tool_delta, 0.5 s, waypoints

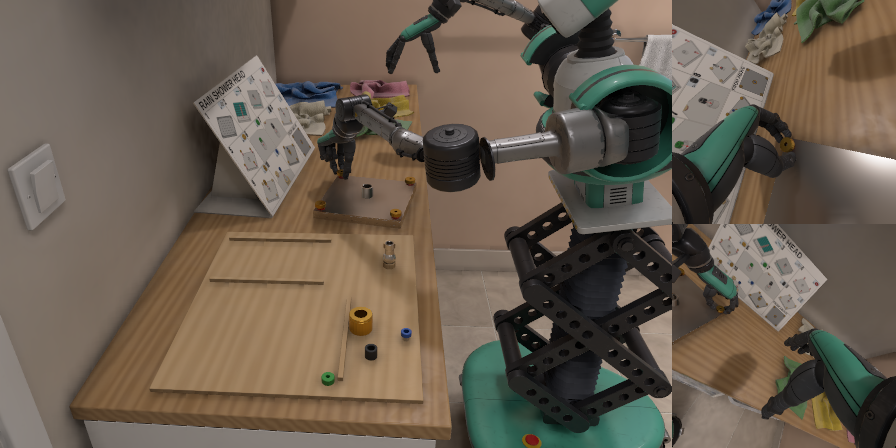R 191 386 1501, 0 100 0, -100 0 10, 96, tips 15 -12 123, 21 106 124, 4 106 125, -13 107 122, -28 104 102. L -1 587 1313, 0 100 0, 40 0 -92, 23, tips 16 -30 124, 24 -68 125, 6 -68 125, -10 -42 56, -22 -42 51. Base. Camera 625, -1 49 87, 100 3 0

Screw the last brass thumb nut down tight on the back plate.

R500500500 L500498500500501386499t500500500i500500499m500500500r500501502l500501501 B500500500
